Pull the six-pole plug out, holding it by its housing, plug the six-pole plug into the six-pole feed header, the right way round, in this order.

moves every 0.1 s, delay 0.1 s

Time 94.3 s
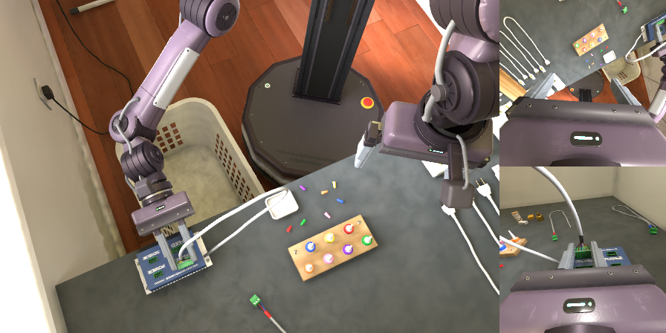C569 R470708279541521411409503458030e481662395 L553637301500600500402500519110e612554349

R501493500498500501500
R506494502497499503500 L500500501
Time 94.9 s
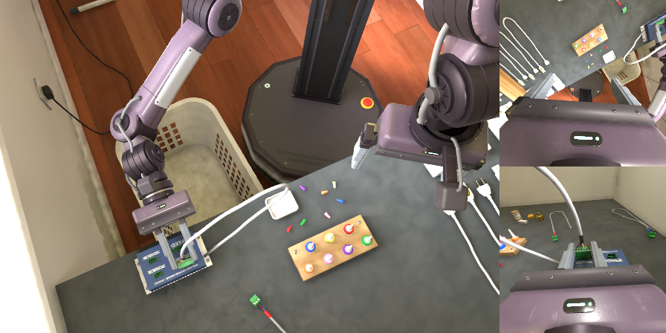C569 R471706279541520411409496458030e484664397 L553637301500600500402500520110e611554349

R495499499501501499500
R490497497501502496500 L500501500
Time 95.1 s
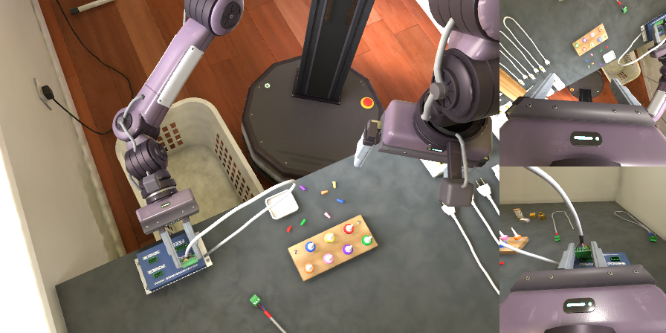C569 R473706279542520411410494457030e483664397 L553636301500600500402500519110e611554349

R493496499502502495500
R499496501502501496500
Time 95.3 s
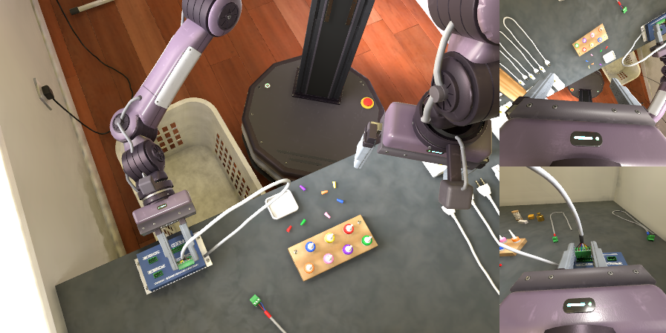C569 R470706278541519411409498458030e482663396 L553637300500600500402500520110e611554349

R503496502500500499500
R504497502
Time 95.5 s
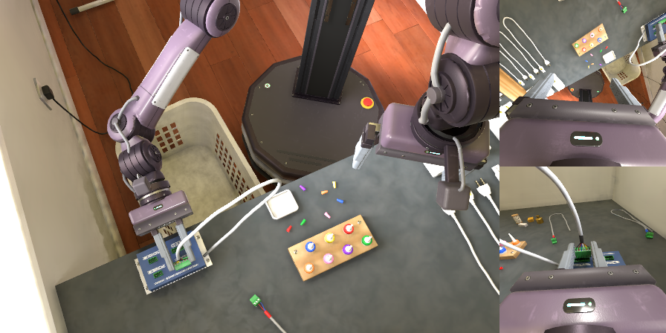C569 R469705278540520411409501459030e482663396 L553637301500600500402500520110e611554349

hold
R502499502
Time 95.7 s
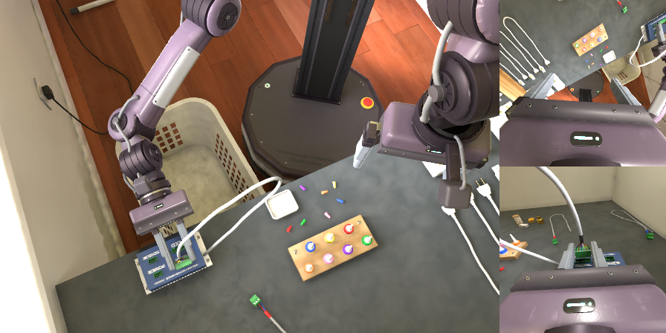C569 R470705278541519411409500459030e483663396 L553637301500600500402500520110e611554349

hold
hold
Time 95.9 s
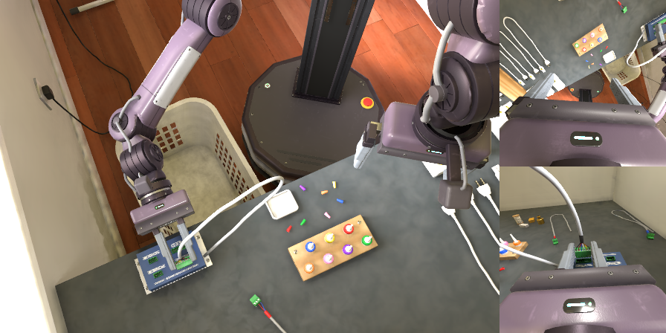C569 R470705278541519411409500459030e483663396 L553637301500600500402500520110e611554349

hold
hold
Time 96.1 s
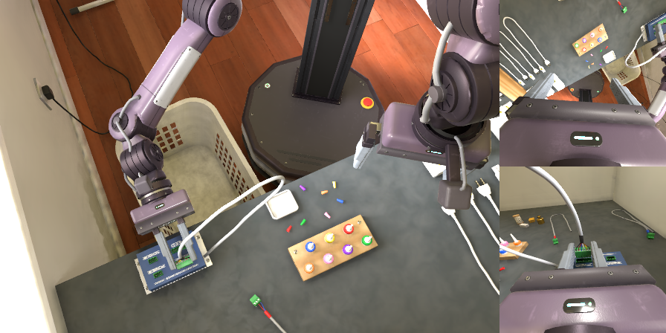C569 R470705279541519411409500459030e483663396 L553637301500600500402500520110e611554349

R502498501 L501499501
R502497502
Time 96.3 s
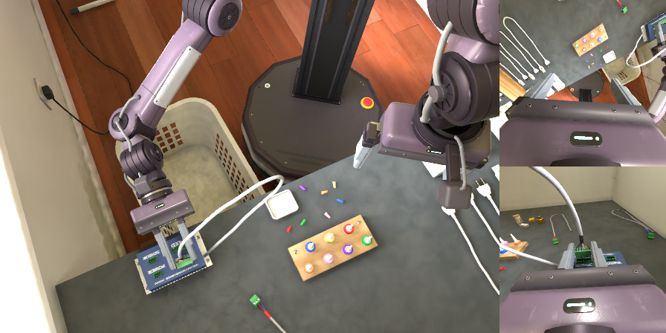C569 R470705279541519411409500459030e483663396 L553637301500600500402500520110e611554349

hold
hold
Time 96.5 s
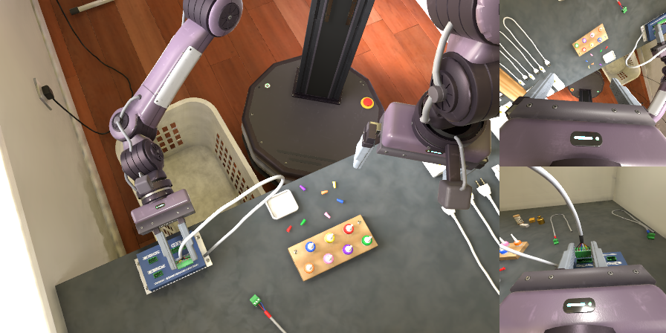C569 R470705279541519411409500459030e483663397 L553637301500600500402500520110e611554349

hold
R500497503501500500500
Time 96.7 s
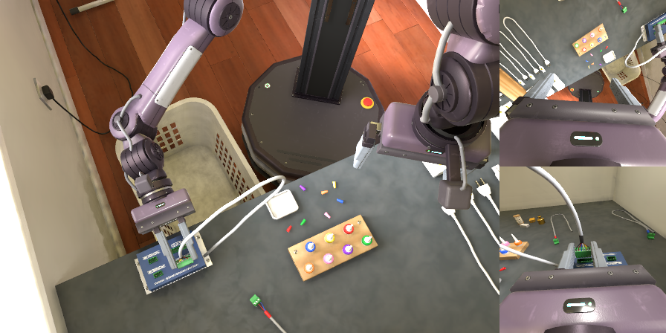C569 R471705279541519411409500459030e484664397 L553637301500600500402500520110e611554349

R500497506
R499497509501500500500
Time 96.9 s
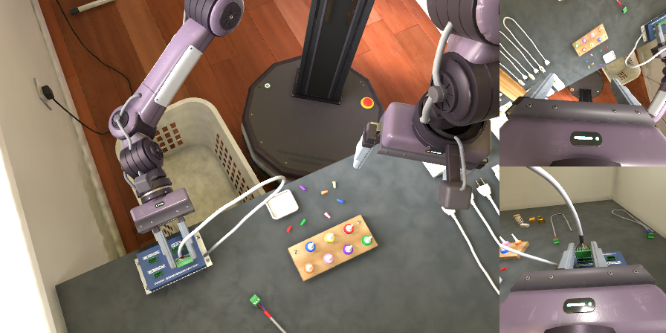C569 R470704280541520411409500459030e484664398 L553637300500600500402500520110e611554349

R497497511
R496498511
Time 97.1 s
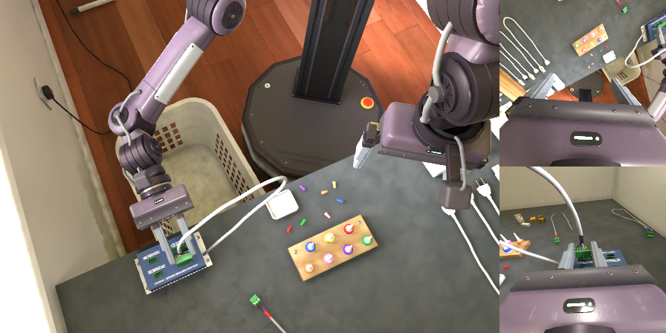C569 R470704281541521411409500459030e485665398 L553637301500600500402500520110e611554349

R496499511
R497502509
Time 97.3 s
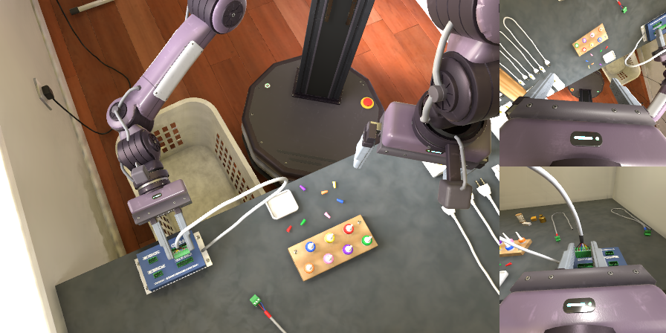C569 R468704284541521411409501459030e485666401 L553637301500600500402500520110e611554349

R498503506
R499503504
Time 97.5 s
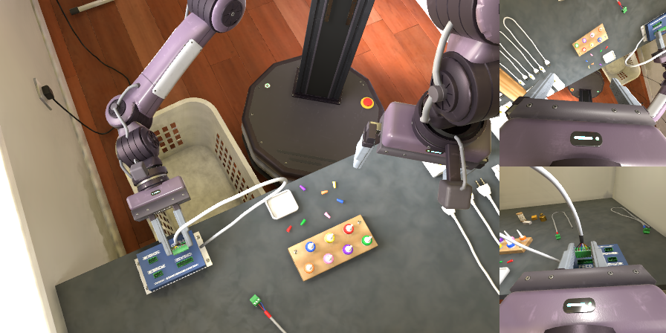C569 R468705285541521411409501459030e485666401 L553637301500600500402500520110e611554349

R500502503
hold
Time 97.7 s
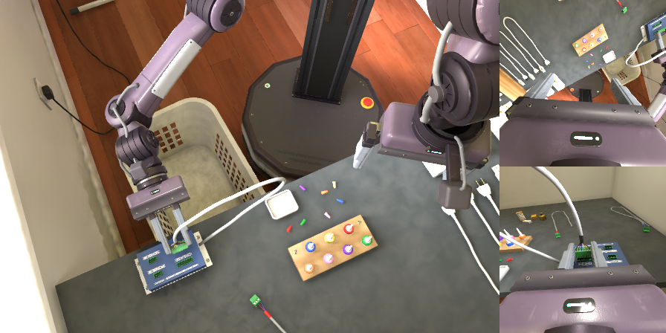C569 R467706286541521411409501459030e484666401 L553637301500600500402500520110e611554349

hold
hold
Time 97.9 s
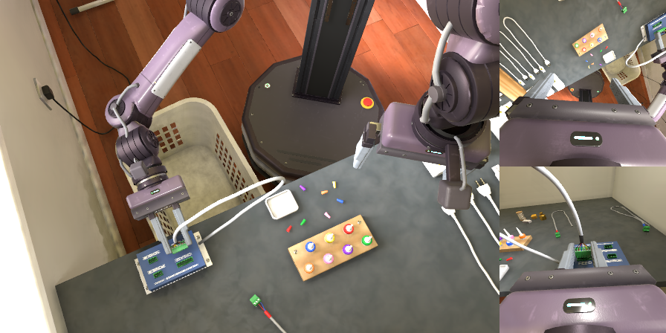C569 R467706286541521411409501459030e484666401 L553637301500600500402500520110e611554349

hold
hold
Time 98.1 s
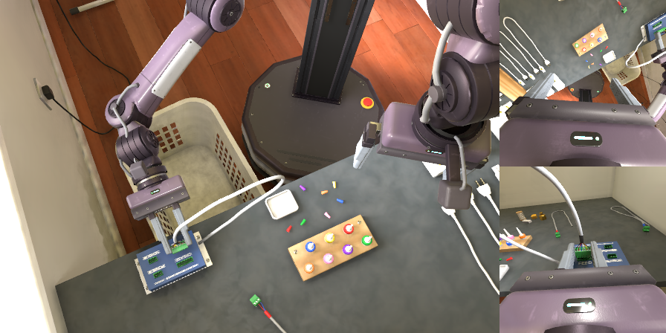C569 R467706286541521411409501459030e484666401 L553637301500600500402500520110e611554349

hold
hold
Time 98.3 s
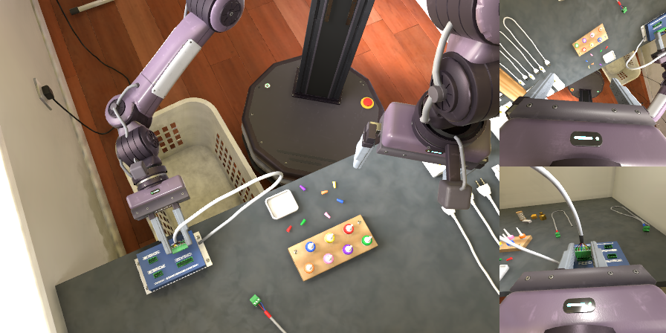C569 R467706286541521411409501459030e484666402 L553637301500600500402500520110e611554349

hold
hold
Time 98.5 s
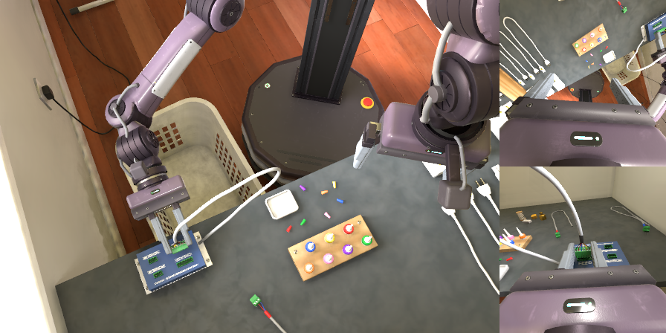C569 R467706286541521411409501459030e484666401 L553637301500600500402500520110e611554349

hold
hold
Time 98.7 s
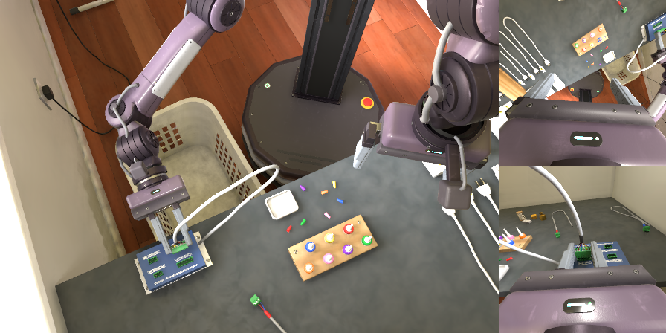C569 R467706286541521411409501459030e484666401 L553637301500600500402500520110e611554349

R501500500
R500502500
R500504501
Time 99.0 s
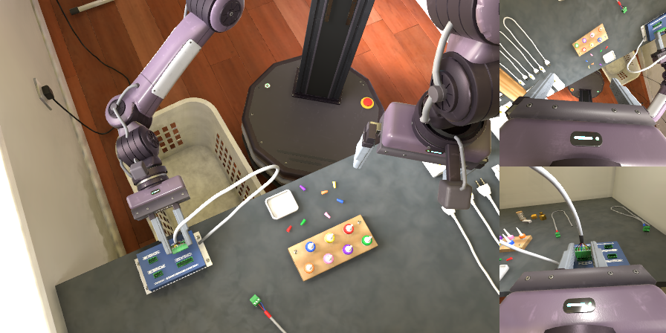C569 R467706286541521411409501459030e484666401 L553637301500600500402500520110e611554349

R500506502501500501500
R500508503502500501500
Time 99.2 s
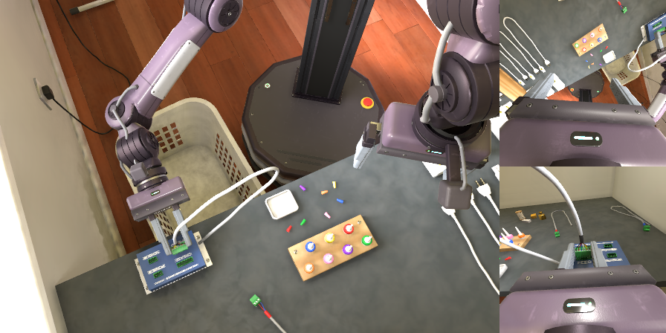C569 R467707286541520411409501459030e483666401 L553637301500600500402500520110e611554349

R500510503503500500500
R498510503504500498500
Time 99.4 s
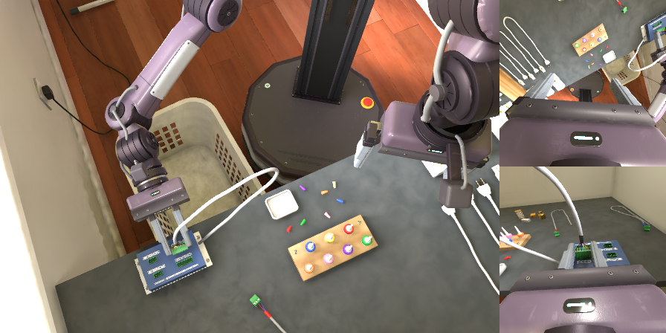C569 R467707286541520411409500459030e482665401 L553637301500600500402500520110e611554349

R496510502505501497500
R496509502504501497500
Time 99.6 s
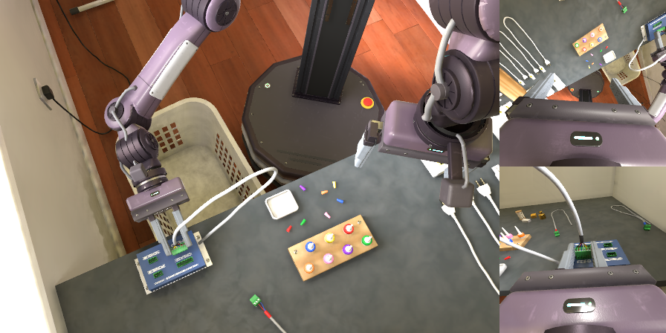C569 R467707286541521411409502458030e481664400 L554637301500600500402500520110e611554349

R497509503
R502509504501500504500
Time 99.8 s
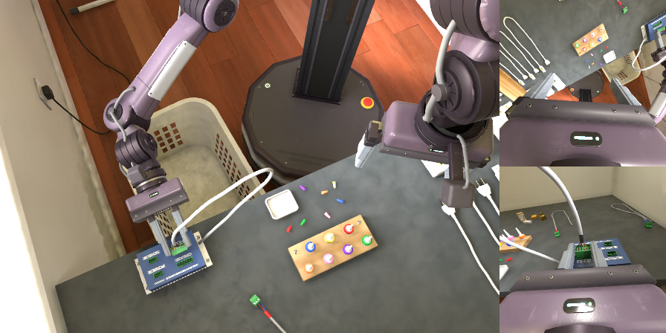C569 R467708285542520411409505458030e481664399 L554637301500600500402500519110e611555349

R506509505499499508500
R507509506500499507500
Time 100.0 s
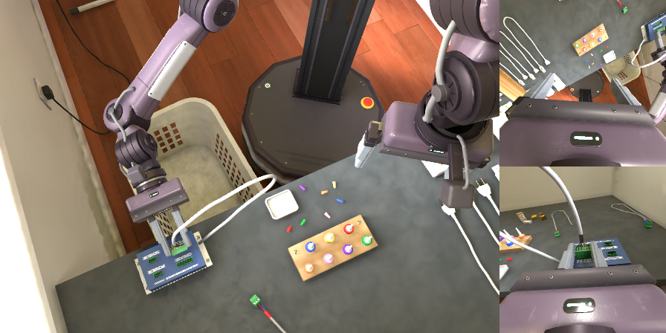C569 R467708285541520411409502458030e481664400 L554637301500600500402500520110e611555348

R505509505
R500509504504500497500
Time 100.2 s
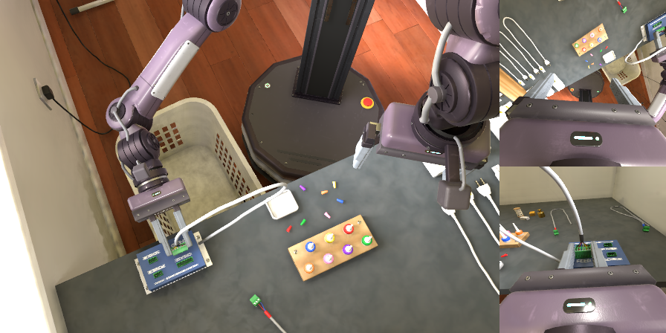C569 R467708286540521411409496458030e483665401 L553637300500600500402500520110e611555348

R495508503506501493500
R495508502506501494500 L500500500
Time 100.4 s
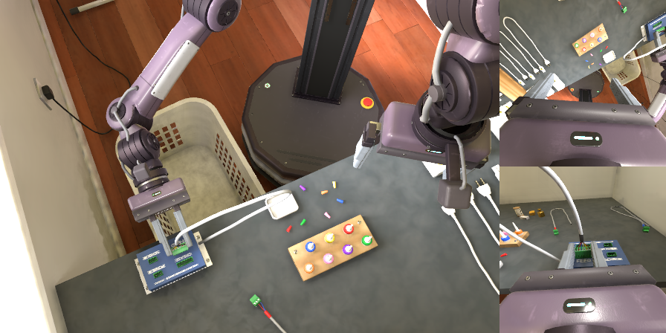C569 R467708286540520411409498458030e482665400 L553637301500600500402500520110e611554348

R496508503 L499500500
R499508503502500501500
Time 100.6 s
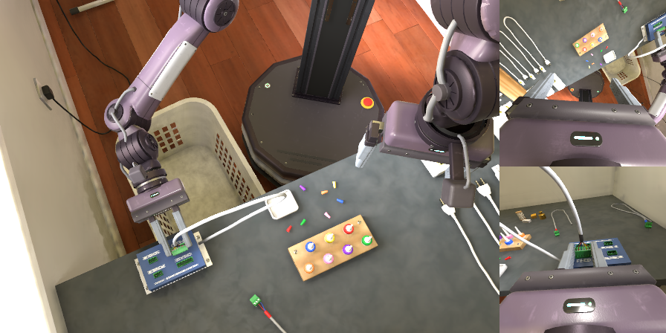C569 R467708285541521411409504458030e481664399 L554637301500600500402500519110e611555349

R501508504501500504500
R502508504501500504500
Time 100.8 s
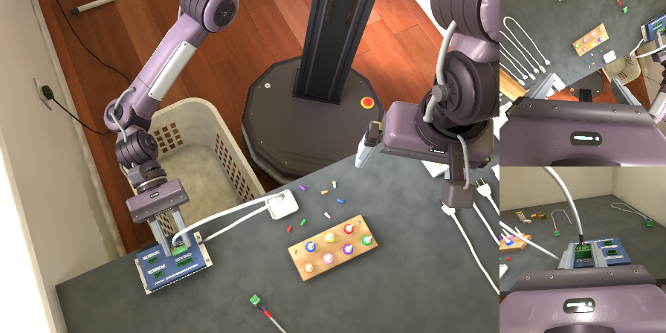C569 R467708285542521411409504458030e481664399 L554637301500600500402500520110e611555349

hold
hold
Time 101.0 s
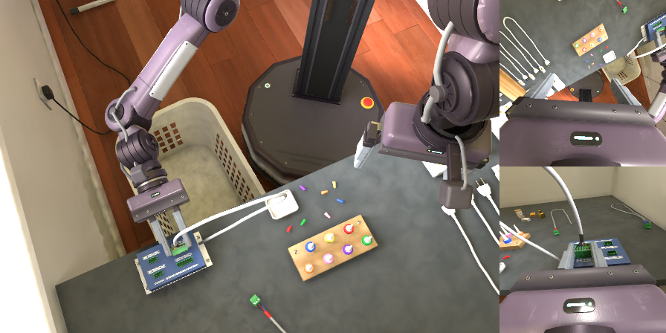C569 R467708285541521411409501458030e481665400 L553637301500600500402500520110e611555348

R501508504
hold
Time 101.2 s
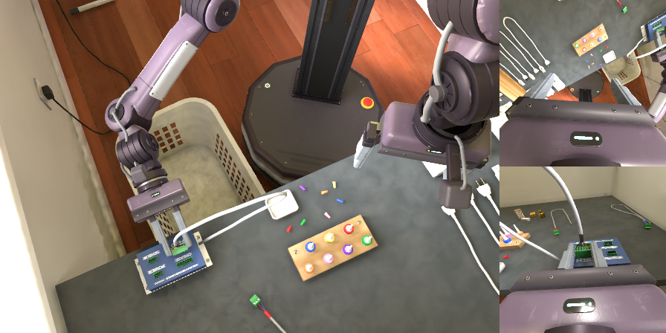C569 R467708285541521411409501458030e482665400 L553637301500600500402500520110e611555348

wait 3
R501503503501500500500
R501499502500500500510
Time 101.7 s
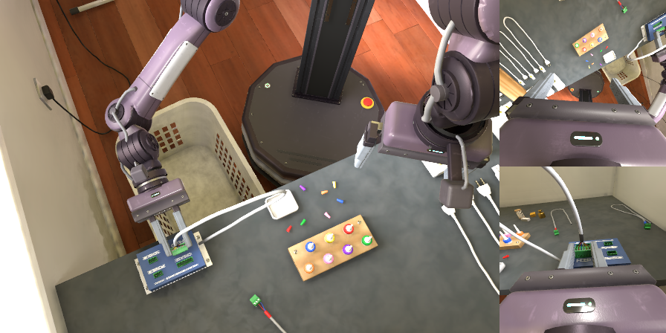C569 R467708285541521411409501458030e481665400 L553637301500600500402500519110e611555349

R501498501500500501505
hold
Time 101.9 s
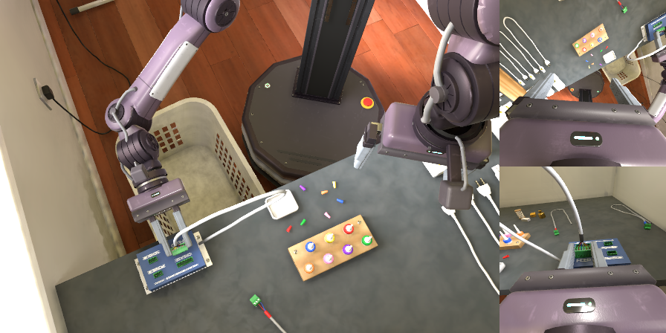C569 R467708285541520411409501458030e482665400 L553637300500600500402500519110e611555349

R502498502
R502498502500500500500
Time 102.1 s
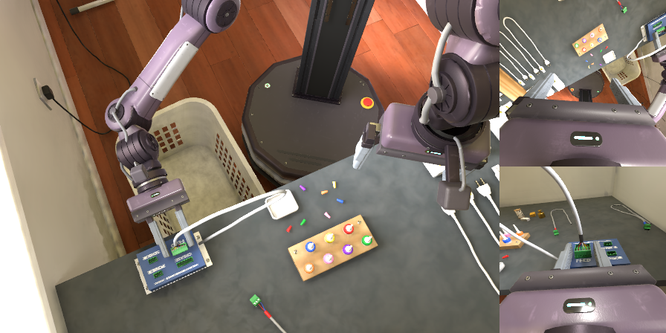C569 R467708285541521411409500458040e482665400 L553637300500600500402500520110e611554349

hold
R500498501499500499500
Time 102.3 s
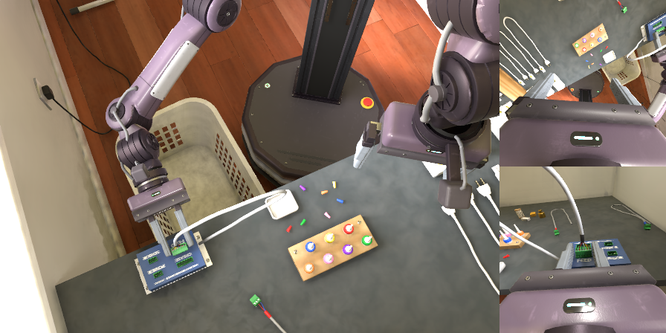C569 R467708286541521411409500458035e482665401 L553637301500600500402500520110e611554349

R499494503495500498500
R499490505491500496500
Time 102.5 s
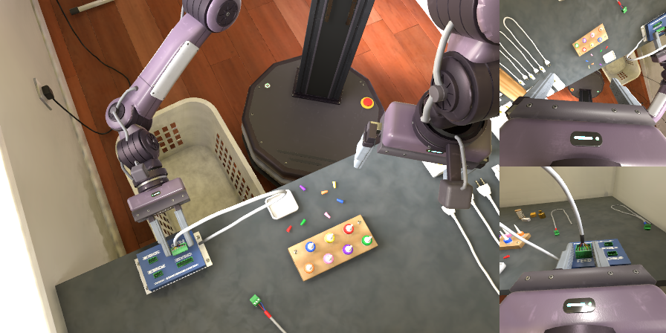C569 R467708286541520411409500458035e482665400 L553637301500600500402500519110e611554349

R500490505489500495500
R501492503489500495500
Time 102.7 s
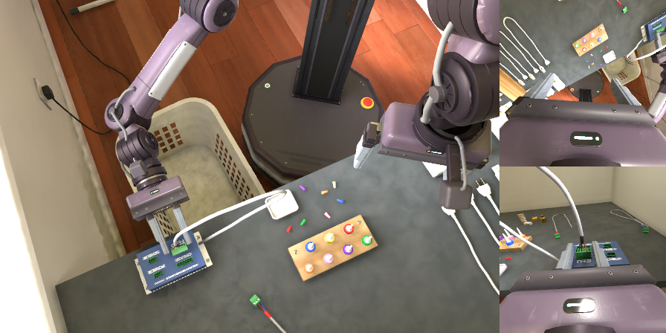C569 R467706287541513410409500458035e481665400 L553637301500600500402500520110e611554349

R501496502493500497500
hold
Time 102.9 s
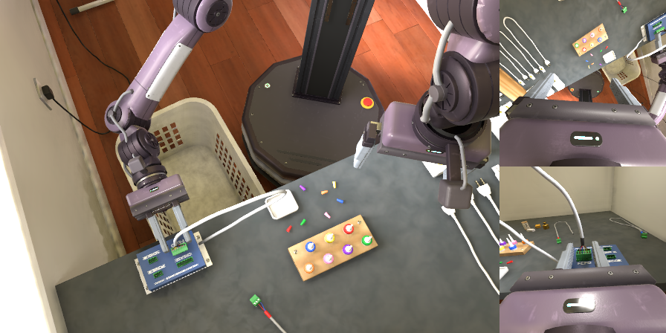C569 R466705287542502409409500458035e476662398 L553637301500600500402500520110e611554349

hold
R502497502500500500492
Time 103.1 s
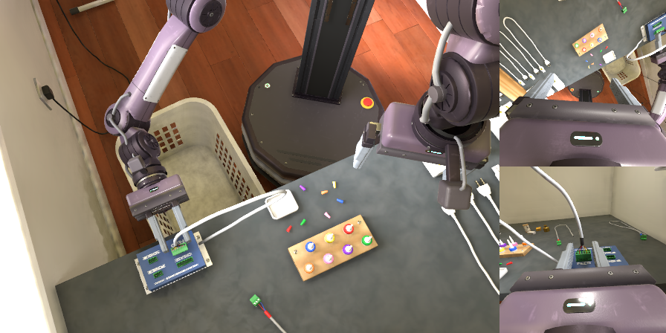C569 R466705287542501409409500458035e475661398 L553637300500600500402500520110e611554349

hold
hold
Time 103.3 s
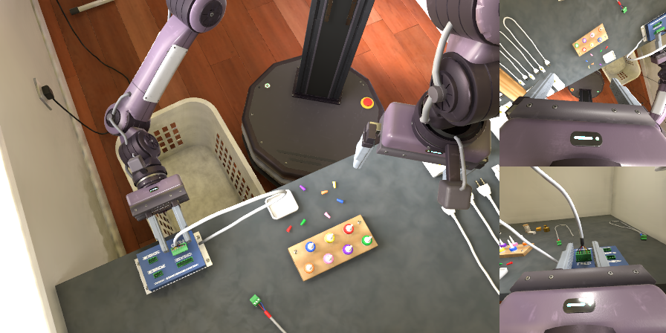C569 R466705287542501409409500458035e476662398 L553637301500600500402500520110e611554349

hold
hold
